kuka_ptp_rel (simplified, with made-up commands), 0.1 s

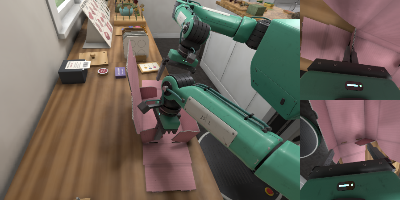R joints 98 35 -88 117 81 -88 -5, 543 -93 918, 31 4 -95, 95 -7 30, 110. L joints 92 30 -94 97 79 -85 72, 638 114 837, 21 6 -98, 9 -100 -4, 2. Torso joints 487. Base. Camera 740 443 1310, -15 -73 -67, -99 16 5

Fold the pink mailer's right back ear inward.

R: PTP_REL {A1 -1.25, A2 0.21, A3 -0.99, A4 0.59, A5 -1.43, A6 0.24, A7 1.15}
R: GRIP(109.9)
L: PTP_REL {A1 -0.53, A2 -0.03, A3 -0.19, A4 -0.07, A5 -0.48, A6 0.37, A7 0.07}
L: GRIP(0.0)
